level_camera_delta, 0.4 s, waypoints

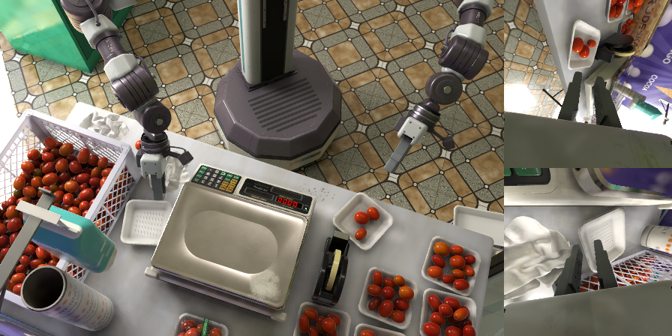R -255 1108 444, -3 83 -56, -5 -56 -83, 22. L 307 1041 479, -48 62 -62, -43 -78 -45, 22. Camera 1156, -2 90 43, 100 2 0

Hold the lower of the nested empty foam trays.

R498506497499500500495 L500500500500500500500
